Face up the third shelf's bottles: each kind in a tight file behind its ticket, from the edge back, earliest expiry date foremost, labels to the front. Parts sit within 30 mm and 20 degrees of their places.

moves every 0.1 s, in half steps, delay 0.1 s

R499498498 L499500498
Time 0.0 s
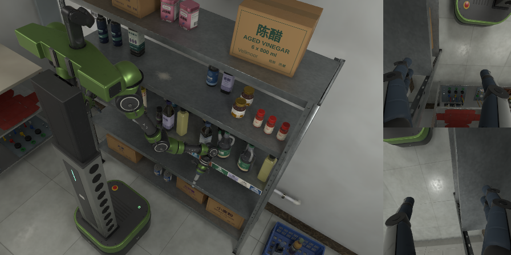C547 R543903516500600500560500580126t500425646i512574647m488574647e479809512 L346903640500600500440500420126t500575645i512426647m488426647e357815573

B495499500
B483496500
B467491500
B454487500
B448486500
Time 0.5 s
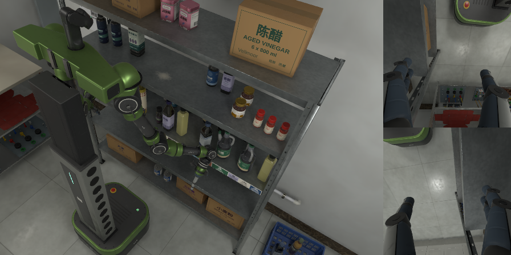C547 R539903506500600499560501580126t500425646i512574647m488574647e474809500 L342903630500600499440499420126t500575645i512426647m488426647e352815562

B449487500
B458489500
B473493500
B488496500
B492494501
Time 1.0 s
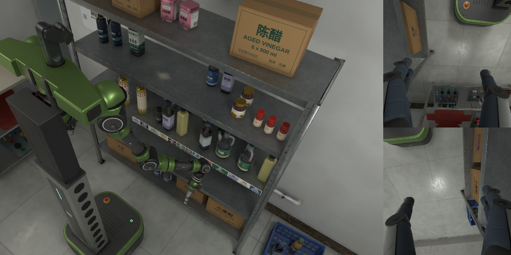C547 R531902486500600501560499580126t500425646i512574647m488574647e468809484 L334902610500600501440501420126t500575645i512426647m488426647e345815546

B484485504
B471475507
B459467509
B452462510
B449459511
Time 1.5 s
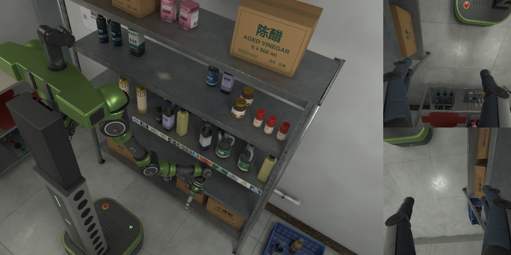C547 R533903475500600499558501581126t500425646i512574647m488574647e468809471 L333903595500600499441499419126t500575645i512426647m488426647e345815531

B451460511
B457465510
B466472508
B476480506
B487489503
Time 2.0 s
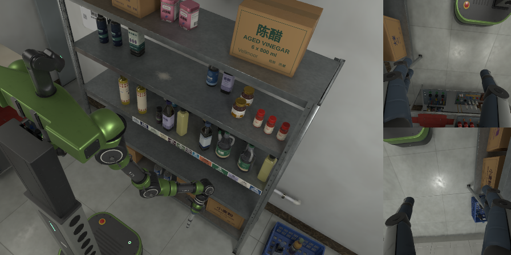C547 R535903451500600500556500583126t500425646i512574647m488574647e470809445 L331902563500600500444500417126t500575645i512426647m488426647e345815500

hold
hold
hold
hold
hold
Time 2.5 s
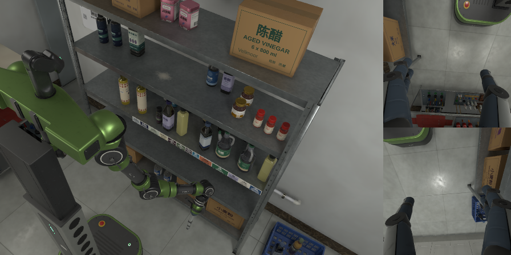C547 R535903450500600500555500583126t500425646i512574647m488574647e471809441 L331903562500600500445500417126t500575645i512426647m488426647e345815496

hold
hold
hold
hold
Rt500501500i500499500m500499500 L500500503t500499500i500501500m500501500
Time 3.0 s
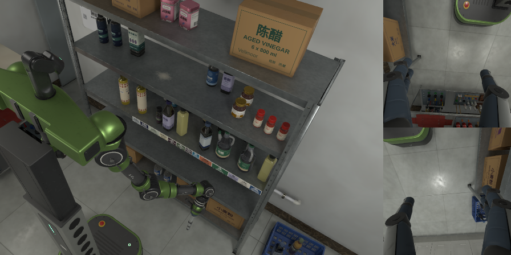C547 R535903449500600500555500583126t500425646i512574647m488574647e471809441 L331903561500600500445500417126t500575645i512426647m488426647e345815496

R503494508504504495500t500509500i500491500m500491500 L506494508506496498500t500491500i500509500m500509500
R508486517510510490500t500512500i500488500m500488500 L513486517512490493500t500488500i500512500m500512500
R516476531517518482500t500511500i500489500m500489500 L523474530520482490500t500489500i500511500m500511500
R523466543523524477500t500510499i500490499m500490499 L533464543527476486500t500489500i500511500m500511500
R526458553526528475500t500511500i500489500m500489500 L539454551531474484500t500489500i500511500m500511500
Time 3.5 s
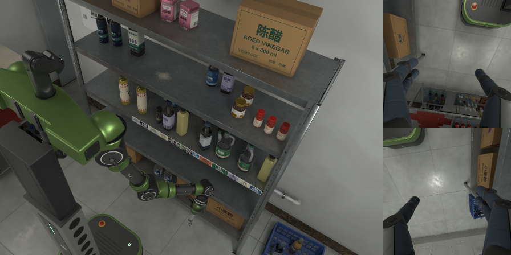C547 R537900453507600506560492579107t500437646i512561647m488561647e468810440 L334900565503600507450508414108t500563646i512438647m488438647e345815495

R527450558529528475500t500508500i500495500m500495500 L542448554531472481500t500492500i500506500m500506500
R527444558530530477500t500511501i500492501m500492501 L543444555530472480500t500490501i500507501m500507501
R526440556531530478500t500502500i500498500m500498500 L543440555528472478500t500498500i500502500m500502500
R523436556532530480500t500509500i500493500m500493500 L543434555527472476500t500492500i500507500m500507500
R521430557534530481500t500524497i500481499m500481499 L542430554527472476500t500476497i500519499m500519499
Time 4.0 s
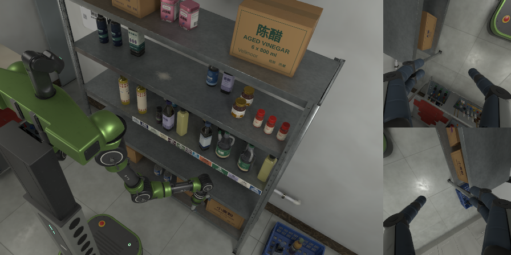C547 R543889465527594522572465560085t500449646i512551647m488551647e461812438 L343889577512594531472533410086t500551646i512448647m488448647e346815491

R520424558535528483500t500504500i500497500m500497500 L543426553526472475500t500497500i500502500m500502500
R520418558536528485500t500493500i500504500m500504500 L543422553525472473500t500506500i500496500m500496500
R517414558536528487500 L545416551524472469500t500514500
R514410557538528491500 L544412550524474469500i500495499m500495499
R511404557539526492500 L544406547523474467500
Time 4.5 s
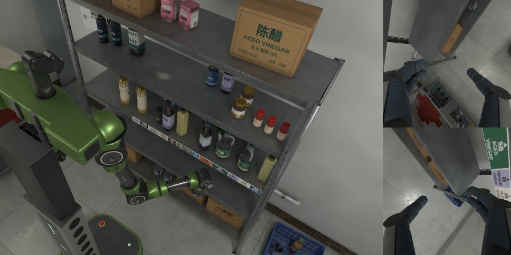C547 R548873478544582537577445532081t500451646i512549647m488549647e456813437 L353872589521584551499552415081t500549646i512451647m488451647e346815490

R510400555541526494500 L544402544520476467500
R506394556542524495500 L546396543517476464500
R503388556543522497500 L545392541516478462500
R500382556544520501500 L545388539516480462500
R496380554545518503500 L545386536515482461500
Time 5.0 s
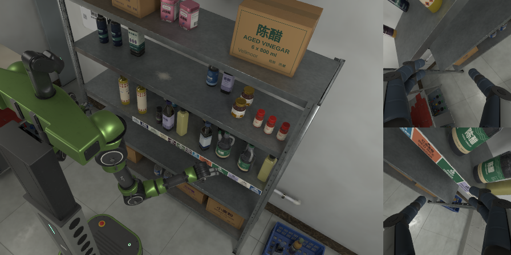C547 R550850491554567550578437500083t500449646i512550647m488550647e453814436 L363850599529569566528560425084t500551645i512450646m488450646e346815491

R490376553544516504500 L546382530512484460500
R486376551545514506500 L545382526512486460500
R482374549543510507500 L544380521509490460500
R479374544543506510500 L542380518509492460500
R475372542541504511500 L541378514507496459500
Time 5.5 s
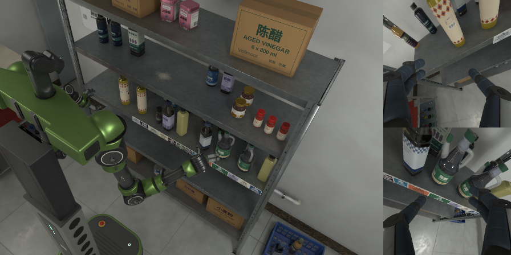C547 R548821504558550564579447470083t500449646i512550647m488550647e453814436 L374822606540552575554553435084t500551645i512450646m488450646e345815495

R471372540541502511500 L540376509505498461500
R465372537540498512500 L541376504505500461500
R461374535537496512500 L540376499503502462500
R456374531535492513500 L539376492502504463500
R454376528535490513500 L539376488502508463500
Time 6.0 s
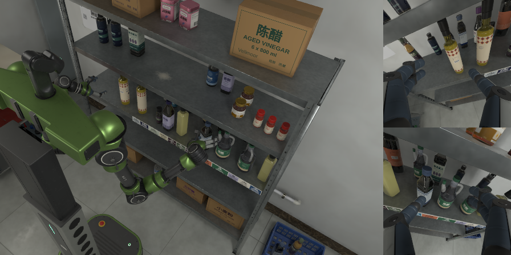C547 R542796512554537575583463458083t500449646i512550647m488550647e456813437 L383798608551538577567539436084t500551645i512450646m488450646e345815501

R448376525534486514500 L538376483500510464500
R444378523531484514500 L537378479501512466500
R439378519528480514500 L535376473500516467500
R435380515528478514500 L533380467498518468500
R430382511525476513500 L531380461497522470500
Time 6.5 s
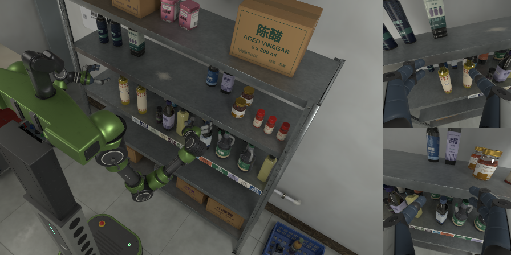C547 R530770517543524587590482461083t500449646i512550647m488550647e462812440 L391772604565524572569522431084t500551645i512450646m488450646e345813511

R426384506523474513500 L530382457496524472500
R421388503519472511500 L529382450496528475500
R418390498519470511500 L526384445496530478500
R414394493515466509500 L522386437495532481500
R413400489512464509500 L520392434495534484500
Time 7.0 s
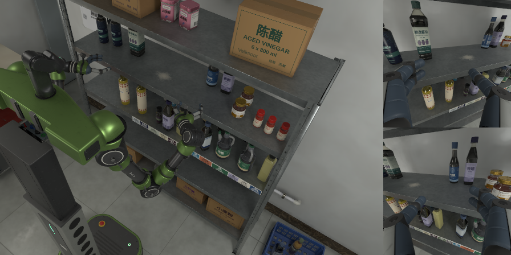C547 R514745519523513596597496478083t500449646i512550647m488550647e471808443 L398747594581513558557507418084t500551645i512450646m488450646e344809525

R423416486508468507500 L515410438494530489500
R439438487506474505500 L511432449495526491500
R463462491 L504460466
R481482495503492500500
L498494494500502500500
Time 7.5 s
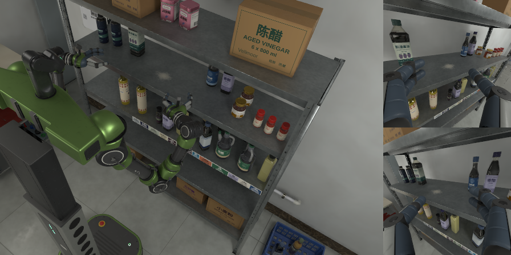C547 R500731517504509600600500496083t500449646i512550647m488550647e480803447 L401731583590509542542500409084t500551645i512450646m488450646e344804538

hold
hold
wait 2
R499498496 L498498497
R498496494
hold
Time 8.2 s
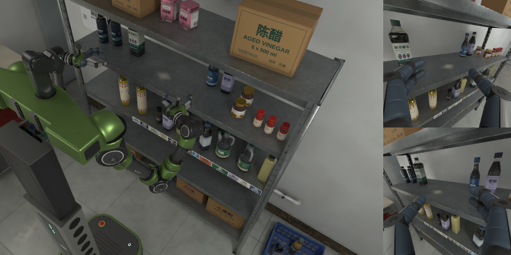C547 R500731517503509600600500497083t500449646i512550647m488550647e481803447 L401731583591509541541500409084t500551645i512450646m488450646e344803538

hold
L498498497
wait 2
R499502498 L498502497
R499508498e501508502 L499508496e502510499
R499518498e501518502 L499518496e502520499
R498528497e501530502 L499528498e501530502
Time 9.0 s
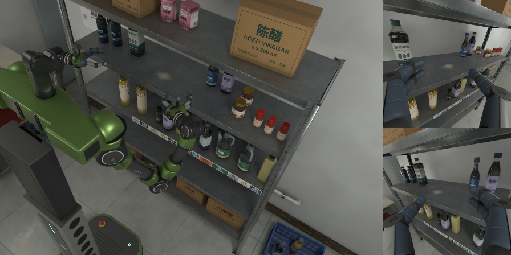C547 R500731517503509600600500497083t500449646i512550647m488550647e481803447 L401731582591509541541500409084t500551645i512450646m488450646e344803538

R498540497e501540502 L499538498e501540502
R499550498e497550500 L499550498e500550497
R499560498e493556498 L499560498e501558492
R499562498e490558497 L499564498e501560489
R498558497e494556499 L498558497e501556494
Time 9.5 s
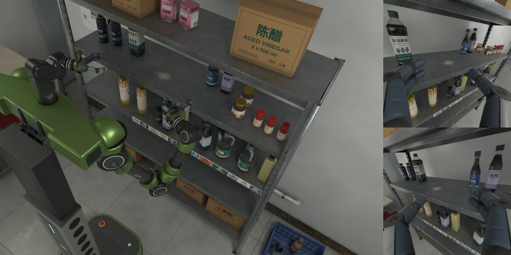C547 R500740517503509600600500497083t500449646i512550647m488550647e480812447 L401740582591509541542500409084t500551645i512450646m488450646e344812537

R499554496e500554500 L498552497e502554499
R499550496e503552500 L498550497e501552502
R499552498e501552502 L499552498e500552500
R499550498e502550503 L499550498e501552502
R499552498e501552502 L499552498e500552500
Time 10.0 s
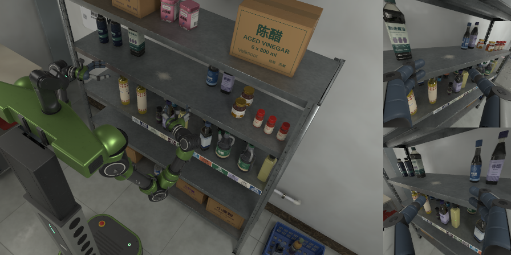C547 R500752517503509600600500497083t500449646i512550647m488550647e479824447 L401752582591509541542500409084t500551645i512450646m488450646e344824537

R498548497e504550502 L498548497e501552502
R498552497e500552500 L498552497e502552499
R498550497e501552502 L498550497e501552502
R499552498e500554500 L499552498e502554499
R499550498e502552503 L499550498e501552502
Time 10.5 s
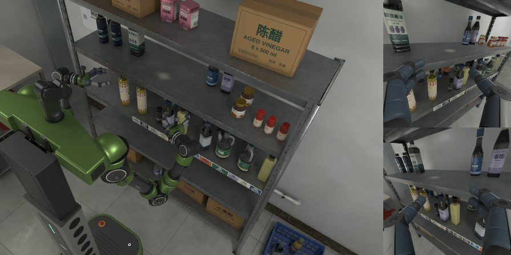C547 R500763517503509600600500497083t500449646i512550647m488550647e479835447 L401764582591509541541500409084t500551645i512450646m488450646e344835537

R499552498e501552502 L499550498e501552502
R499552498e501552502 L499552498e500552500
R498552497e500552500 L499552498e502554499
R498550497e501552502 L498552497e502552499
R498550497e501552502 L498550497e501552502
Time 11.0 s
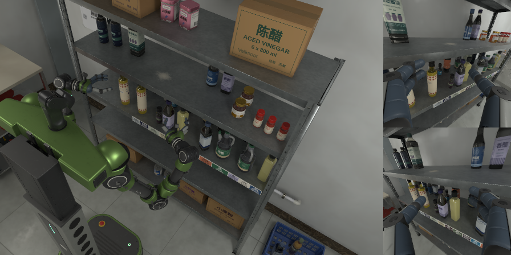C547 R500775517503509600600500497083t500449646i512550647m488550647e479847447 L401775582591509541542500409084t500551645i512450646m488450646e344847537

R499550498e502552503 L498550497e501552502
R499550498e504552502 L499548498e501552502
R499552498e501552502 L499552498e500552500
R499550498e501552502 L499550498e501552502
R499548498e504550502 L499548498e501552502
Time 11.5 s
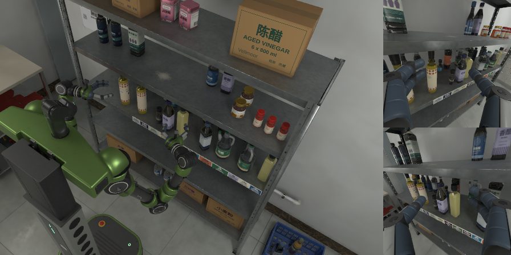C547 R500786517503509600600500497083t500449646i512550647m488550647e479858447 L401786582591509541542500409084t500551645i512450646m488450646e344858537

R499542498e508546504 L499542498e502548509
R499532498e512540506 L500532497e501540512
R498522497e508526504 L500520497e502528509
hold
L498504497
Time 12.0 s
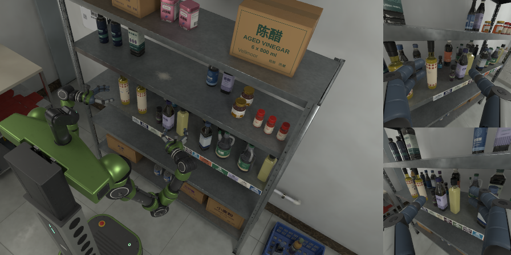C547 R500794517503509600600500497083t500449646i512550647m488550647e481867447 L401794582591509541541500409084t500551645i512450646m488450646e344867539

hold
R500500497
L499500498
hold
R499500498 L499500498
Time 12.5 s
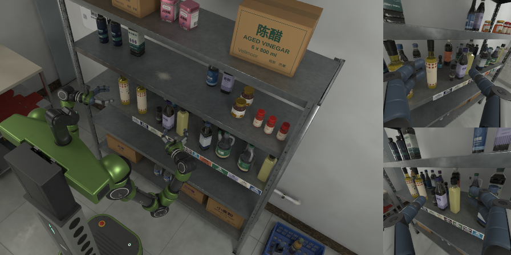C547 R500795517503509600600500497083t500449646i512550647m488550647e481867447 L401795582591509541541500409084t500551645i512450646m488450646e344868538

R498506497e501506502 L499506498e500506500
R498514497e501516502 L498514497e500516500
R499526498e501528502 L499526498e500528500
R499536498e501538502 L499536498e500538500
R499548498e498548501 L499548498e500548497
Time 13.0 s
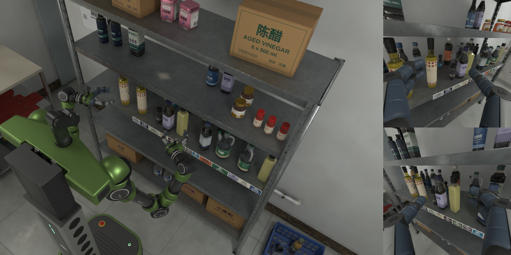C547 R500798517503509600600500497083t500449646i512550647m488550647e481870447 L401798582591509541542500409084t500551645i512450646m488450646e344870538

R499558498e494556499 L499558498e499556493
R499564498e490560497 L499564498e501560489
R499562498e490558497 L499562498e500558490
R499554498e497554500 L499554498e500554497
R499550498e501552502 L498550497e501552502
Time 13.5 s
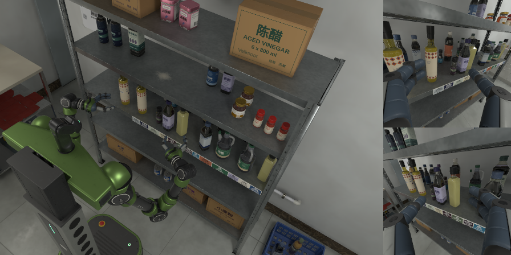C547 R500810517503509600600500497083t500449646i512550647m488550647e480881447 L401811582591509541542500409084t500551645i512450646m488450646e344881537

R499550498e502552503 L499550498e500552503
R499552498e500554500 L499552498e500554500
R498554497e497554500 L499554498e500554497
R498552497e500552500 L499552498e502552499
R498550497e501552502 L498550497e501552502
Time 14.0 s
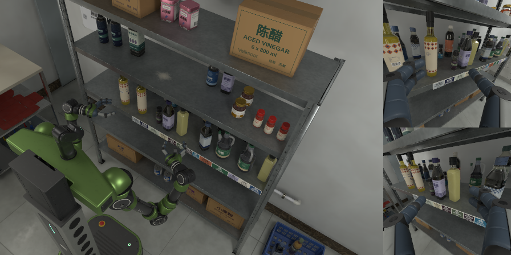C547 R500822517503509600600500497083t500449646i512550647m488550647e479892447 L401822582591509541541500409084t500551645i512450646m488450646e344892537

R499550498e501552502 L499550498e501552502
R499550498e501552502 L499550498e501552502
R499552498e500552500 L499552498e502552499
R499550498e501552502 L499550498e500552500
R499552498e501552502 L499550498e500552500
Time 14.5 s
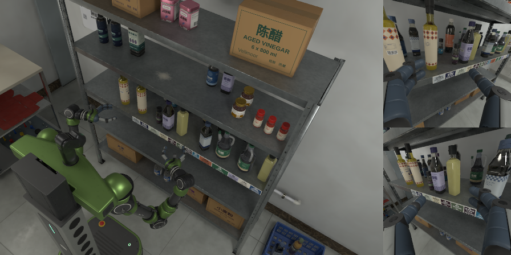C547 R499833517503509600600500497083t500449646i512550647m488550647e479904447 L401833582591509541541500409084t500551645i512450646m488450646e344904537

R499552498e501552502 L499550498e500552500
R499552498e501552502 L499552498e500552500
R499550498e501552502 L499550498e500552500
R499550498e501552502 L499550498e500552500
R499550498e501552502 L499550498e500552500
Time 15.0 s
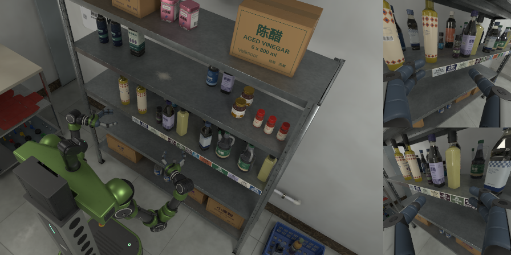C547 R499844517503509600600500497083t500449646i512550647m488550647e479915447 L401844582591509541541500409084t500551645i512450646m488450646e344915537

R499552498e501552502 L499552498e500552500
R499552498e501552502 L499552498e500554500
R499550498e504552502 L499550498e501552502
R499544498e508548504 L499544498e501550507
R499534498e512542506 L499534498e500542513
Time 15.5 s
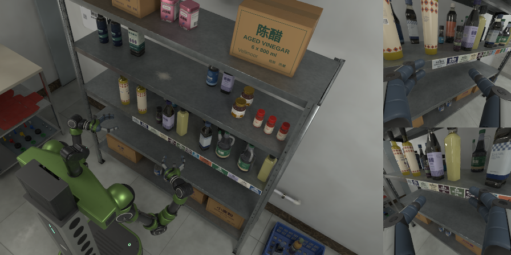C547 R499855517503509600600500497083t500449646i512550647m488550647e479926447 L401855582591509541542500409084t500551645i512450646m488450646e344926537

R499524498e511530504 L499524498e500530510
hold
hold
hold
E500499
E502484
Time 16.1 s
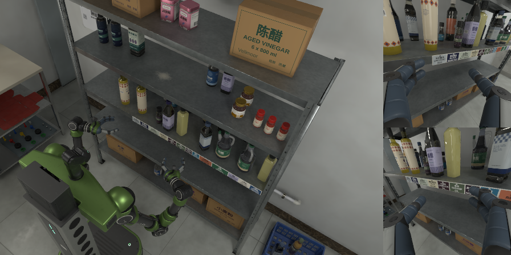C547 R499859517503509600600500497083t500449646i512550647m488550647e481932447 L401859582591509541541500409084t500551645i512450646m488450646e344932539

E504456
E508421
E511392
E512377
E512381
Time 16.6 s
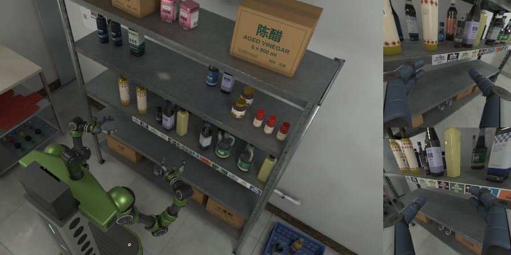C547 R499859517503509600600500497083t500449646i512550647m488550647e481932447 L401859582591509541541500409084t500551645i512450646m488450646e344932539

E509403
E506438
hold
hold
hold
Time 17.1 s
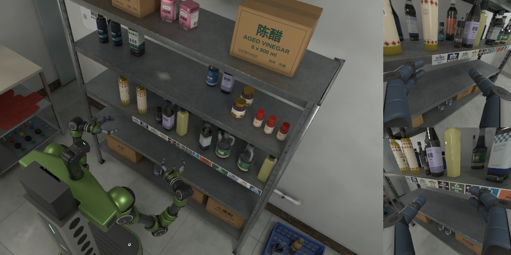C547 R499859517503509600600500497083t500449646i512550647m488550647e481932447 L401859582591509541541500409084t500551645i512450646m488450646e344932539

hold
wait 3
B500496500
B500490500
B500483500
B500476500
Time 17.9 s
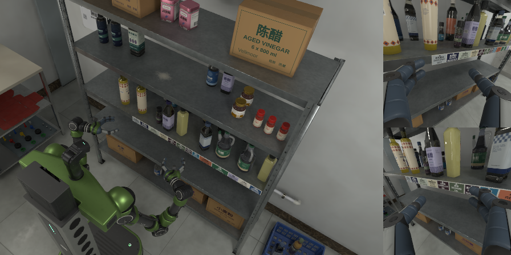C547 R500859516503509600600500497083t500449646i512550647m488550647e482932447 L402860582591509541541500409084t500551645i512450646m488450646e345932538

B500468500
R502500496 B500461500
B499456500
B499450500
L499498496 B499445500
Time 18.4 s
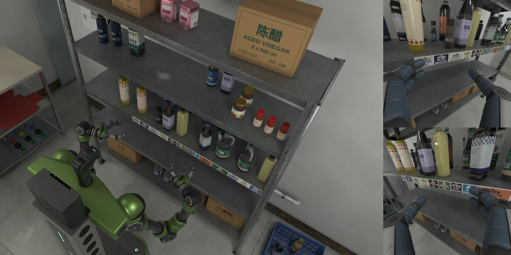C547 R515859507503509600600500497083t500449646i512550647m488550647e496932437 L416859572591509541541500409084t500551645i512450646m488450646e359932528

B500439501
B500435501
B500431500
B499429500
B499426500
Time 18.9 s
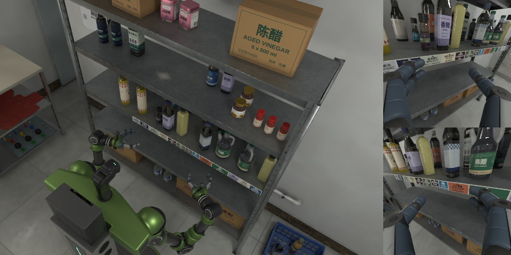C547 R541859489503509600600500497083t500449646i512550647m488550647e522932420 L442859555591509541542500409084t500551645i512450646m488450646e385932511

B499424500
B500423500
B500423500
B500423501
B499424501
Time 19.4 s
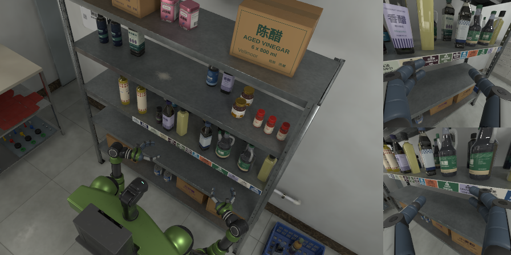C547 R573859468503509600600500497083t500449646i512550647m488550647e554932398 L474859533591509542542500409084t500551645i512450646m488450646e417932489

B499426500
B499428500
B500431500
B500435501
B500440500
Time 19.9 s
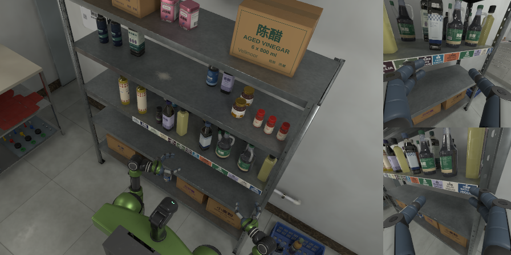C547 R604859447503509600600500497083t500449646i512550647m488550647e586932377 L505859512590509542542500409084t500551645i512450646m488450646e448932468

B499444500
B499450500
B499455500
B500462500
B500468500
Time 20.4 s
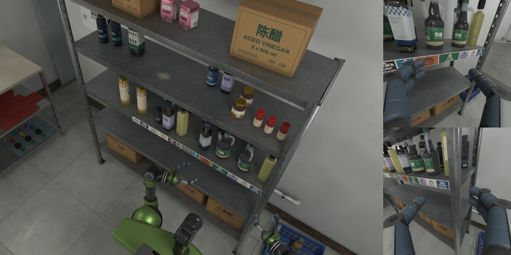C547 R627859431502509600600500497083t500449646i512550647m488550647e609932362 L528859496590509542542500409084t500551645i512450646m488450646e471932452

B500476500
B500483500
B500490500
hold
hold
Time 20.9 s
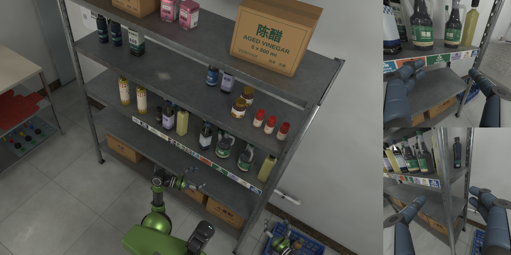C547 R637859425502509600600500497083t500449646i512550647m488550647e619932355 L538859490590509542542500409084t500551645i512450646m488450646e481932446

hold
hold
hold
L510492501499500503500t500502500i500498500m500498500
L522484505497500507500t500511500i500489500m500489500
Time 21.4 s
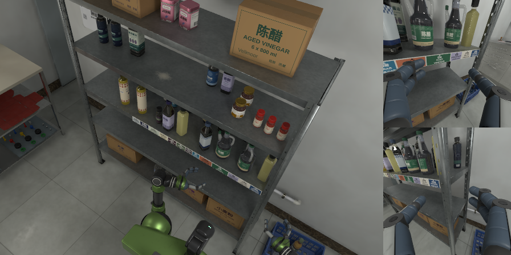C547 R637859425503509600600500497083t500449646i512550647m488550647e618932355 L538859490590509542542500409084t500551645i512450646m488450646e481932446

L547468512495502511500t500513500i500487500m500487500
L569456517492504517500t500511500i500489500m500489500
L588444524490504521500
L596440525489504524500
L599440526491504523500
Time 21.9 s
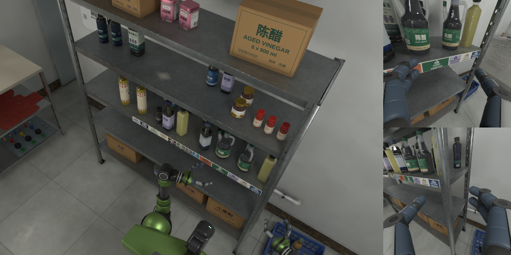C547 R637859425503509600600500497083t500449646i512550647m488550647e618932355 L548853493590519539540500408110t500564646i512437647m488437647e488924458

L594448527492504520500
L587460526495502515500
L580476526497500509500
L571488525
L560494522
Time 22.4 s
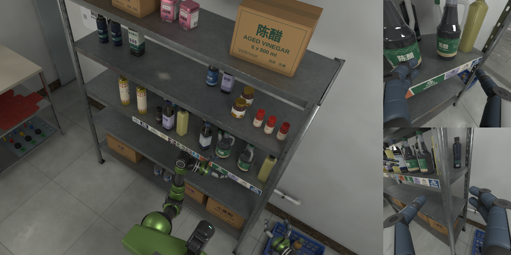C547 R637859425503509600600500497083t500449646i512550647m488550647e618932355 L568844499587534536538500407111t500565645i512437647m488437647e505907471

L545498518
L529498512
L515498505
L506498501
hold
